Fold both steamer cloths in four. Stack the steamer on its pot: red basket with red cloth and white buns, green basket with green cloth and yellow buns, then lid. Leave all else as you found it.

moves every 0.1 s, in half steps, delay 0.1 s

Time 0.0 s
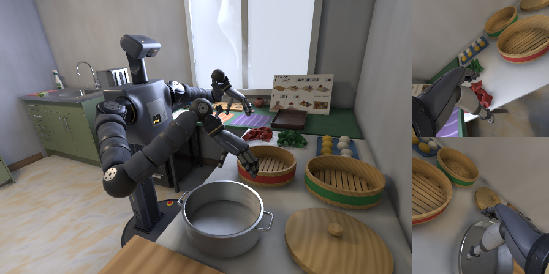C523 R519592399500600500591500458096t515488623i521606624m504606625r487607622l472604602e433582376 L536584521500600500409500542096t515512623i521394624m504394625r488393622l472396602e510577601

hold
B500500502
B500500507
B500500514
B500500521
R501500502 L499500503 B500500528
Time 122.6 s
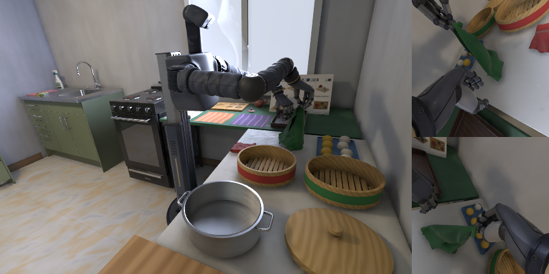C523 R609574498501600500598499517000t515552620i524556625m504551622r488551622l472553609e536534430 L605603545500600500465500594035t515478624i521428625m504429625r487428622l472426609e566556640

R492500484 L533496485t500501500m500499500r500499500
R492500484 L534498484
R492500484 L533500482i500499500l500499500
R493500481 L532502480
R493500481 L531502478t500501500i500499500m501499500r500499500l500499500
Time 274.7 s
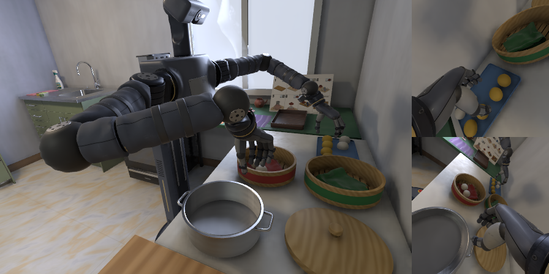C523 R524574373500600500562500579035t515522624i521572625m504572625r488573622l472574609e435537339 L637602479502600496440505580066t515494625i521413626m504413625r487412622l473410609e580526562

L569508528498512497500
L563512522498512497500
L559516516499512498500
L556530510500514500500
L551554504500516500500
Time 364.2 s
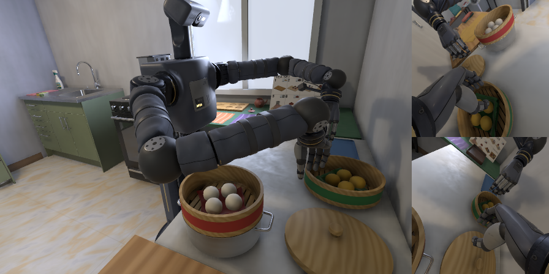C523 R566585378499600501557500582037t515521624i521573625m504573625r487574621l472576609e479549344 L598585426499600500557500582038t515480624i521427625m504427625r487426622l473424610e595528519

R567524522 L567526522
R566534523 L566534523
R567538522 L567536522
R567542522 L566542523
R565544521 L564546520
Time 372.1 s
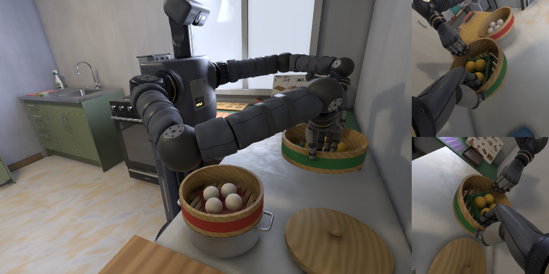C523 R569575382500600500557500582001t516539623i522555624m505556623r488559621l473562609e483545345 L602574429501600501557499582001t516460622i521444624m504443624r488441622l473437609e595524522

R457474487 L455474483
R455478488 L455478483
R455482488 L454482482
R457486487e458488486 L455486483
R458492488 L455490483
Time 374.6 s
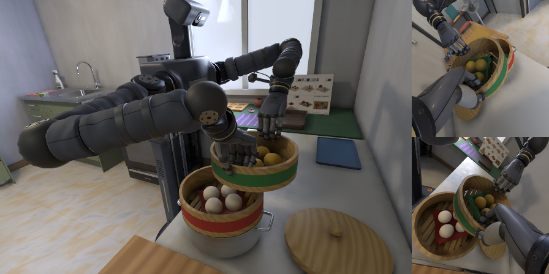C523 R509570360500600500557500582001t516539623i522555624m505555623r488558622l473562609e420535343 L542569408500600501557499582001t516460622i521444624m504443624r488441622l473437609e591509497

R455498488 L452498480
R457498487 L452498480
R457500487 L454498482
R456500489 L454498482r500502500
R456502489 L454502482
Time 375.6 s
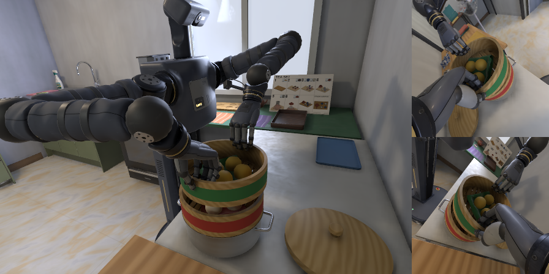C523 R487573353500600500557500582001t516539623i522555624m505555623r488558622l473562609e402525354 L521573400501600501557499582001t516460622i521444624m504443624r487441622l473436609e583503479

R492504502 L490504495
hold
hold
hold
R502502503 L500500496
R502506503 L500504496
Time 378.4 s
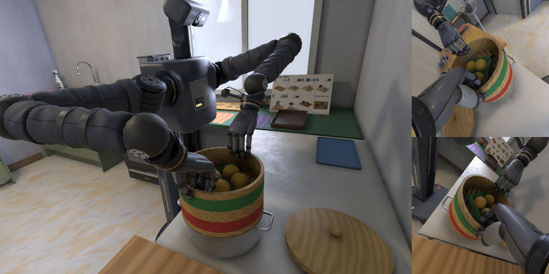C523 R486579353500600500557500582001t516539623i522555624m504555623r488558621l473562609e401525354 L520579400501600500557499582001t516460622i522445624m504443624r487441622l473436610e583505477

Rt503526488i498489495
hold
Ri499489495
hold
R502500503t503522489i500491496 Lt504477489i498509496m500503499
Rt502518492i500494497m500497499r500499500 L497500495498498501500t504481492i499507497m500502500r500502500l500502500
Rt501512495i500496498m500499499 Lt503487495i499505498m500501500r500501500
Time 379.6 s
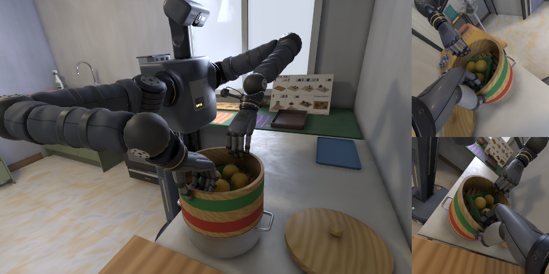C523 R487579353500600500557500582008t516535623i520558623m504558623r488561622l473564609e401525354 L519578399499600500556500583009t515466623i522442624m504441623r487439622l473434610e582505477

Rt500490500i500508501m500508501r500508500l500506500 Lt501507500i500492501m500492501r500492500l500494499
R500498500t500491501i500507501m500507502 Lt500509501i500492502m500493502
Ri501505501m500505501 Li499494501r500496499l499498500
Rt500498501m500503501l499501500 L500500500m500498501
Rt500497501i500505501m500505501r500503500l499504500 L500498500t500503500i499496500m500496500r500497500l500498500
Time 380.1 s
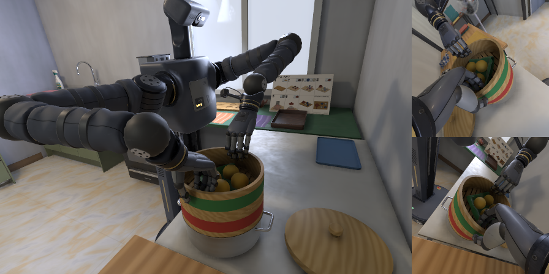C523 R487579353500600500557500582027t515525624i521567625m504567625r488568622l473570609e401525354 L519579399499600500556501583027t515475624i521433625m504433625r487431621l472429609e582505476

R500490500 L500490500t500503500i500496500r500497500
R500478500t500497500i500504500m500504500r500504500l500504500 L500478500t500504500i500495500m500495500r500496500l500497500
R498464501i500502500 L501464502i500497500
R498456501t500498500i500502500m500502500r500502500l500502500 L501456502i500498500r500498500l500498500
R500458500 L499460503m500499500
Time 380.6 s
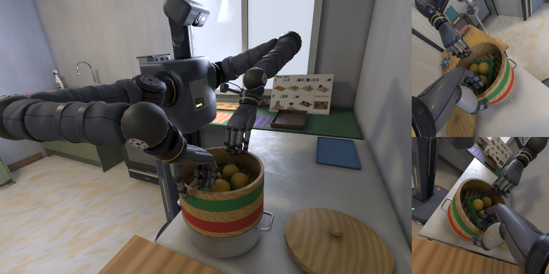C523 R486572353500600500557500582036t515522625i521572626m504572625r488573622l473575609e401524354 L519572399499600500556501583037t515479624i521427625m504427625r487427621l473425609e582503478

R500468500 L498468501
R500484500t500499500 L500482500
hold
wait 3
L502500499
L501502497
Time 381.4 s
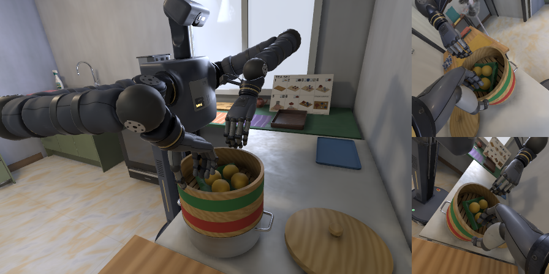C523 R486568353500600500557500582038t515520625i521573626m504573625r488573622l473576609e401525354 L519567399499600500556501583037t515479624i521427625m504427625r487426622l473424609e582502479

hold
L500500500
hold
hold
R497496495 L510498496t500501500i500499500r500499500l500499500e499494503
R492494486 L521494492500496500500t500502500i500498500m500499500r500498500l500498500e501496506
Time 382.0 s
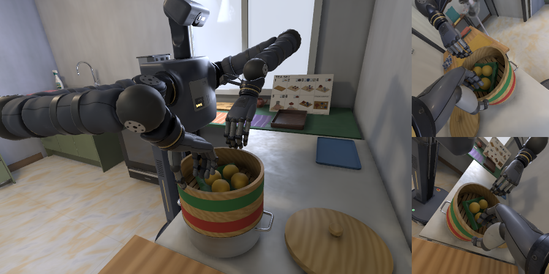C523 R486567353500600500557500582038t515520625i521573626m504573625r488573622l473576609e401524354 L519568398499600500556501583037t515479624i521427625m504427625r487426622l473424609e582501479

R484490477 L534490486500494500500e505502509
R478488471 L542488484500492500500t500502500i500498500m500498500r500498500l500498500
R476486468500502500500 L552488478499490498500m500498500
R471486464 L557490474499490498500t500503500i500498500m500497500r500498500l500498500
R470486462 L559492473500490500500m500498500
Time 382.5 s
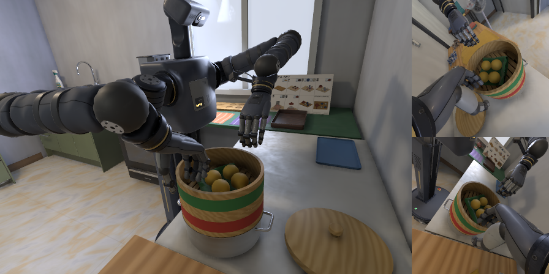C523 R480564345500600500558500581038t515520625i521573626m504573625r488573622l473576609e399523356 L531565393500600499550501587043t515482624i521424625m504424625r487424622l473421609e584503482

R471488464501502502500t500501500m500499500l500499500 L557494474500490500500t500503500i500498500m500498500r500498500l499498500
R473490467 L555496476500490500500e503508501
R475490471498502501500 L554498477500490500500t500502500i500498500m500498500r500498500l500498500e501502502
R476492472498502501500 L552500478501490497500e501506497
R475496475500502500500 L551500476501490497500t500502500i500498500m500498500r500498500l500498500e501510495
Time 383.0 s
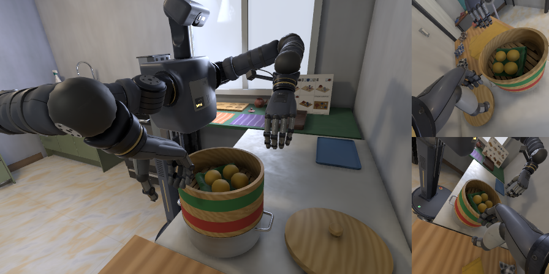C523 R473561336500600500559500581036t515521625i521573626m504572625r488573622l473575609e398522357 L546564387500600500541500591049t515485624i521421625m504421625r487421621l473419609e585506482

R476498477500504500500 L549502472500490500500e499510491
R479500480 L548506471500490500500t500502500i500498500m500498500r500498500l500498500
R480500482498502501500 L545514466500490500500
R482500485500504500500 L542520461500492500500t500502500i500498500m500498500r500498500l500498500
R482500485 L538526455499492498500
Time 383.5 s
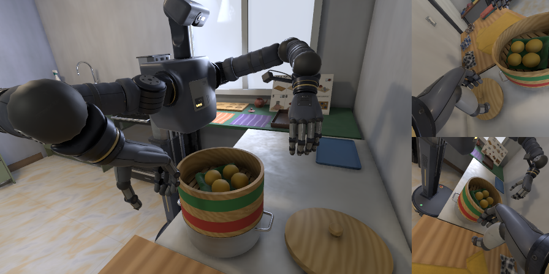C523 R467561331500600500562500579036t515521625i521573626m504572625r488573622l473575609e396521359 L558567378500600500534500594054t515487624i521419625m504419625r487419621l473416609e584511477

R482500485500504500500 L536532452499492498500t500502500i500498500m500498500r500498500l500499500
R483500487500504500500 L532536450499492498500l500499500
R484500489500506500500 L531540451500492500500t501502500i500498500m500498500r500498500l500498500
R484500489 L529542452498492501500l500499500e477532455
R483500487498504501500 L527544453497492499500t500502500i500498500m500498500r500498500l500499500e476536456
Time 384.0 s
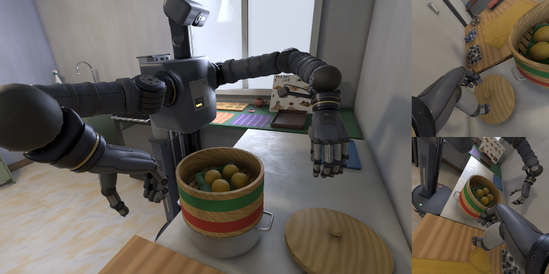C523 R463561327500600500565500576036t515521625i521573626m504572625r488573622l473575609e394520360 L567576365499600500527500596058t515490624i521417625m504416625r487416621l473413609e580520466

R480500486500506500500 L522546456499492498500e474546462
R480498486500506500500 L521548461499492498500t500502500i500498500r500498500l500498500e476560465
R479498485500506500500e497498502 L518548468499492498500l500499500e477558470
R479500485 L517548473499494498500m500499500l500499500e475552475
R479500485500504500500e496498505 L512548481500494500500
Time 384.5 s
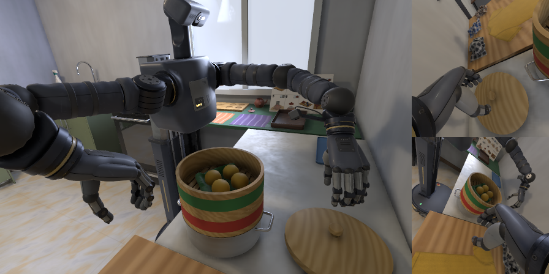C523 R457561323500600500568500573036t515521625i521573626m504572625r488573622l473575609e393520362 L572589355500600500520500598062t515492624i521414625m504415625r487414621l473412609e573534457

R481500484500506500500 L509546485t500501500i500499500r500499500
R484498486 L505534490499496498500
R489500493 L504526495
L503512498
R499500498
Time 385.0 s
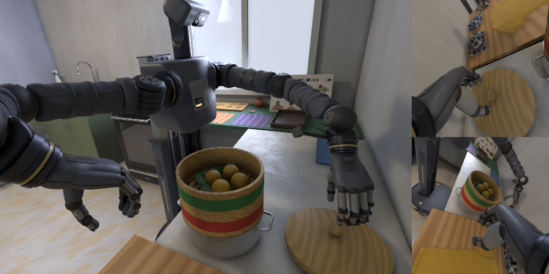C523 R454561320500600500570499571036t515521625i521573626m504572625r488573622l473575609e393519362 L574598352500600500517500599064t515493624i521414625m504414625r487413621l473411609e569539454

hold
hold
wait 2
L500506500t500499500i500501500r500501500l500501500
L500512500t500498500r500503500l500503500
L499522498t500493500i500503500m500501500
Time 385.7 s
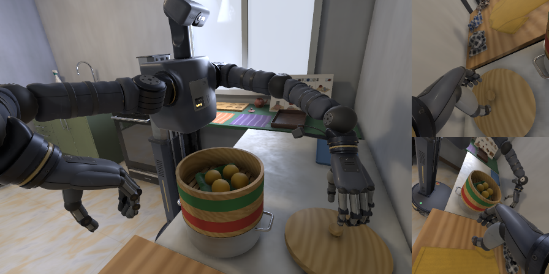C523 R454561320500600500570500571036t515521625i521573626m504572625r488573622l473575609e393519362 L574598352501600500517500599063t515492624i521414625m504414625r487413621l473412609e569540453

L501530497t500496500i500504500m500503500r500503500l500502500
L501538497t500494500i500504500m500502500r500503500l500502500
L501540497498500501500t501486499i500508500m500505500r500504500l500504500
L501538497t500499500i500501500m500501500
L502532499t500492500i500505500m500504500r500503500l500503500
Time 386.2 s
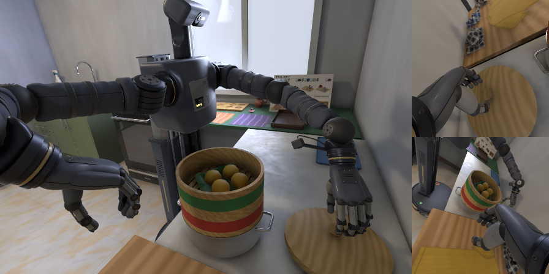C523 R454562320500600500570500571036t515521625i521573626m504572625r488573622l473575609e393519362 L574607352500600500517500599046t516480624i521421625m504418625r487419621l473417609e565546451

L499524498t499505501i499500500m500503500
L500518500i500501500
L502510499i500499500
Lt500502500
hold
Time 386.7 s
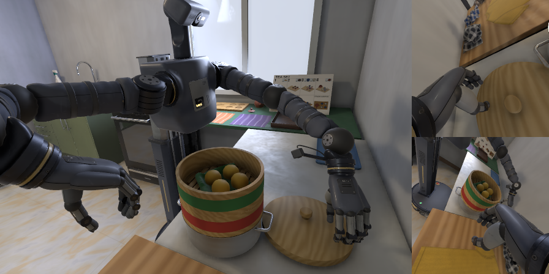C523 R454562320500600500570500571036t515521625i521573626m504572625r488573622l473575609e393519362 L574612351500600499517501599048t515484625i521422625m504421625r487421621l473419609e563549450

hold
hold
L498494504l500499500
L496486509500502500500t500501500i500499500m500499500r500499500
R499498503 L493480516
L489478521502504499500t500502500i500498500r500498500l500499500
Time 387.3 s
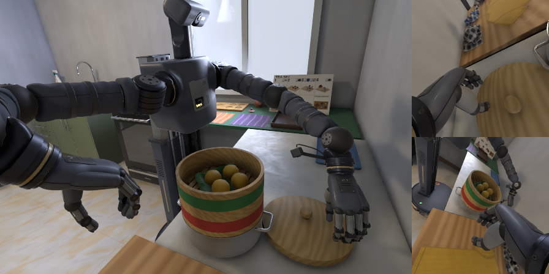C523 R454562320500600500570500571036t515521625i521573626m504572625r488573622l473575609e393519362 L574610352500600499518501598049t515485625i521421625m504421625r487421621l473419609e567547453

L484478524503506501500m500499500
R500500500 L482480528501506502500
L478488532500506500500
L473494536500508500500
L470496535501510502500
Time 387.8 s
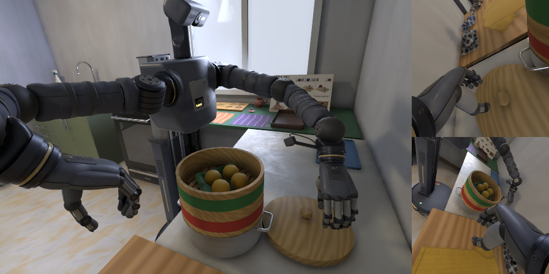C523 R454561320500600500570500571036t515521625i521573626m504572625r488573622l473575609e393519362 L569606359501600500523500597052t514486625i521420625m504420625r487419621l473418609e576544462

L470498535501510502500
L475500527
L484506519500504500500t501500500i500501500m500501500r500501500
L490518511
L495528508
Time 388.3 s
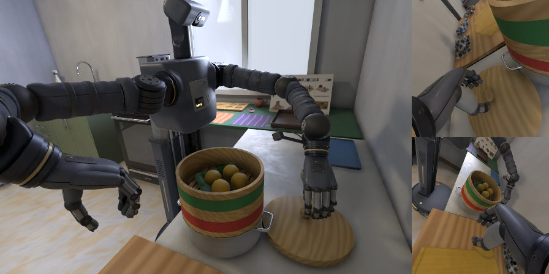C523 R454561320500600500570500571036t515521625i521573626m504572625r488573622l473575609e393519362 L563606367501600500529500596051t515486625i521420625m504420625r487419621l473418609e580544467

L498528504
L499522503
L498514501
hold
hold
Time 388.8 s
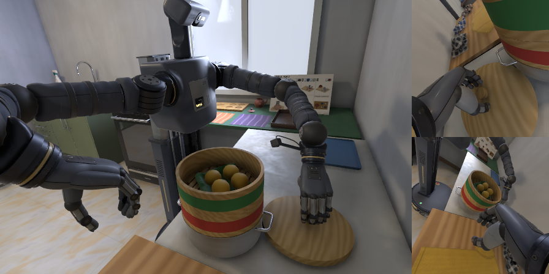C523 R454561320500600500570500571036t515521625i521573626m504572625r488573622l473575609e393519362 L562612367500600500529500596051t515486625i521421625m504421625r487420621l473418609e579547467

hold
hold
L500498500
hold
L500498500
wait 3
Lt500491500i500508500m500508500r500508500l500507500
Lt500488500i500512500m500512500r500512500l500511500
Lt500488500i500511500r500511500l499511500
Lt500493498i500503499m500502499
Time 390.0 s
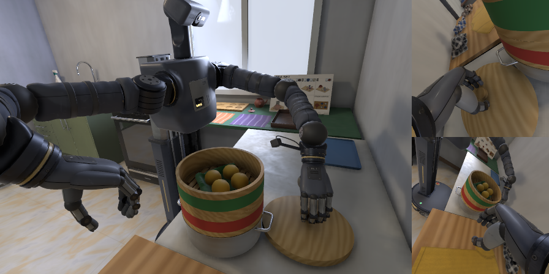C523 R454561320500600500570500571036t515521625i521573626m504572625r488573622l473575609e393519362 L562612367500600500529500596033t515478625i521430625m504430625r487429622l473426609e579547467

Lt500499500i500502500m500502500l500502500
Lt500494499i500503500m500502500r500505500l500506500
Lt501486497i500508499m500505499
Lt502476492i499513496m501507497
Lt502473490i499514495m501509497
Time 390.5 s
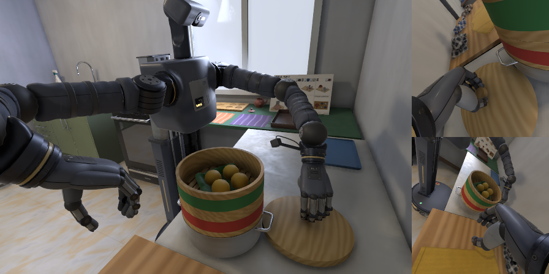C523 R454561320500600500570500571036t515521625i521573626m504572625r488573622l473575609e393519362 L562612367500600500529500596024t516472624i521434625m504432625r487436622l472435609e579547467

Li499514495
Lt502473490i499516495m500511497r500502500l500502500
Lt502474490
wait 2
L509496504
L519492505
L532486506
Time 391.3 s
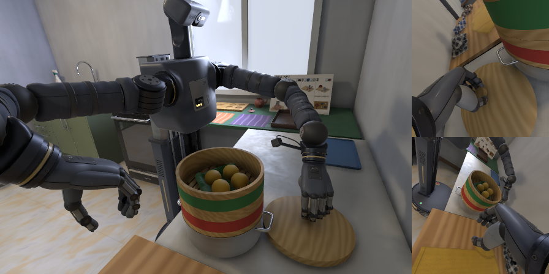C523 R454561320500600500570500571036t515521625i521573626m504572625r488573622l473575609e393519362 L564611368500600500529500596022t515470624i520434625m503432626r487439621l472437609e580547468

L539478507
L547466509
L550458509
L536452506
L518448503
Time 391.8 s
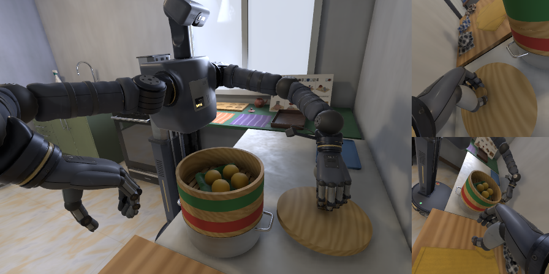C523 R454561320500600500570500571036t515521625i521573626m504572625r488573622l473575609e393519362 L575603369500600500529500596022t515470624i520434625m503432626r487439621l472437609e582544470

L504440500i500516495m501512495
L500438500
L498434501
L498432501e504462502
L497430499e503456501
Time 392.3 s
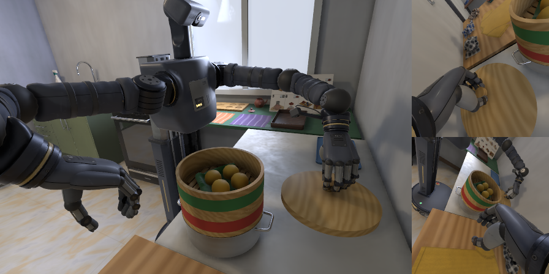C523 R454561320500600500570500571036t515521625i521573626m504572625r488573622l473575609e393519362 L576586369500600500529500596021t515470624i522435625m503432625r487439621l472437609e584535471

L497430499
L496432500
L496430500
L491434501
L486432499
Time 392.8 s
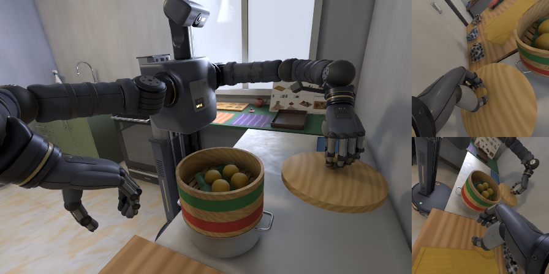C523 R454561320500600500570500571036t515521625i521573626m504572625r488573622l473575609e393520362 L574568369500600500529500596021t515470624i522435625m503432625r487439621l472437609e583526471

L478436499501502502500e492460495
L474440500
L471446499500502500500
L468454501
L462464502500502500500
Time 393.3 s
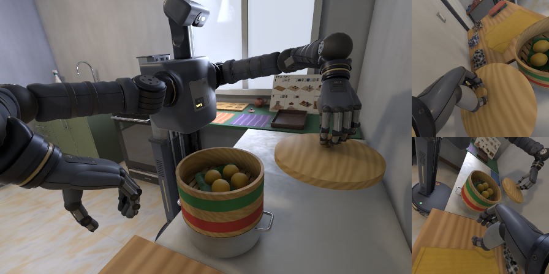C523 R454561320500600500570500571036t515521625i521573626m504572625r488573622l473575609e393519362 L567553369500600500530500595021t515470624i522435625m503432625r487439621l472437609e581517469

L459472502
L463480501500502500500
L472486501
L487494501
hold
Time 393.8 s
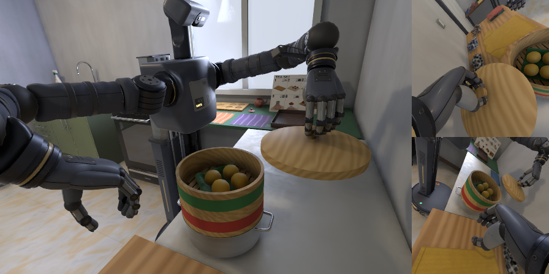C523 R454561320500600500570500571036t515521625i521573626m504572625r488573622l473575609e393519362 L559549369500600500532500595021t515470624i522435625m503432625r487439621l472437609e580514469

hold
hold
L498498501
L494498501500502500500
L487496501
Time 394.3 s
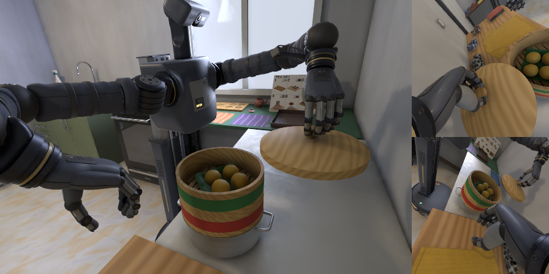C523 R454561320500600500570500571036t515521625i521573626m504572625r488573622l473575609e393519362 L559549369500600500532500595021t515470624i522435625m503432625r487439621l472437609e580514469

L476496503
L464496503498502501500
L454496505e496486498
L445494506500502500500
L440494506500504500500
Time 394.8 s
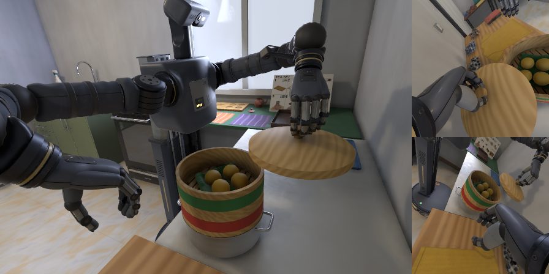C523 R454561320500600500570500571036t515521625i521573626m504572625r488573622l473575609e393519362 L549548370500600500533500594021t515470624i522435625m503432625r487439621l472437609e579512468

L439498507
L439498507500504500500
L441498508
L441498508500502500500
L440500509500502500500e488482491
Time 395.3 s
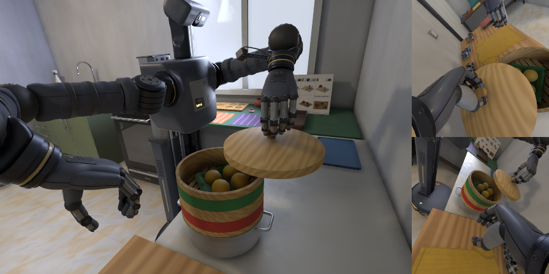C523 R454561320500600500570500571036t515521625i521573626m504572625r488573622l473575609e393519362 L533548372500600500536500593021t515470624i522435625m503432625r487439621l472437609e577510466

L438500510500504500500m502513495e485480491
L438500510
L438502510500502500500
L438504510
L442506509498502501500
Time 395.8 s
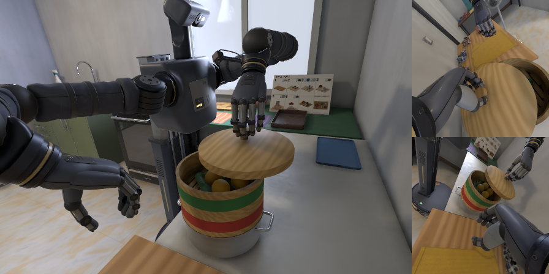C523 R454561320500600500570500571036t515521625i521573626m504572625r488573622l473575609e393520362 L516549374500600500538500592021t515470624i522435625m504432626r487439621l472437609e572506462

L444506508
L451510509500502500500
L458514507
L468518505e485492488
L477518505
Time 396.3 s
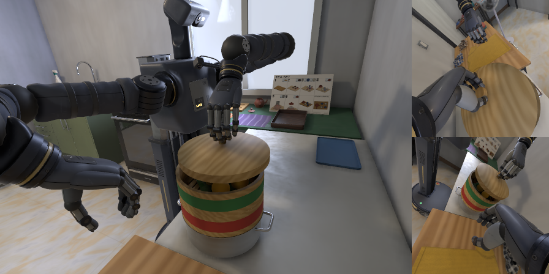C523 R454561320500600500570500571036t515521625i521573626m504572625r488573622l473575609e393519362 L504552376500600500539500592021t515470624i522435625m504432626r487439621l472437609e568504458

L486512504
hold
hold
hold
L501500502
hold
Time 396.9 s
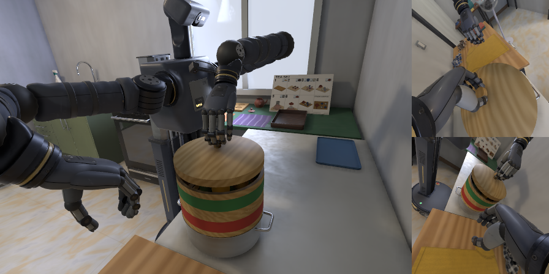C523 R454561320500600500570500571036t515521625i521573626m504572625r488573622l473575609e393519362 L502554376500600500539500592021t515470624i522435625m504432626r487439621l472437609e568504458

L501502502497500499500
L503504501
L502508503497500499500
L502510503
L501510502
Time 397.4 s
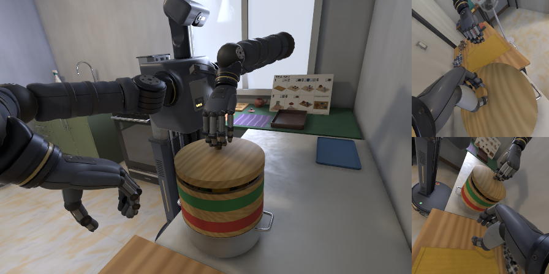C523 R454561320500600500570500571036t515521625i521573626m504572625r488573622l473575609e393519362 L503556377500600498539502592021t515470624i522435625m504432626r487439621l472437609e568505458

L500510500
L498510501
L500510500
L501510502
L501510502t503475491i498515495
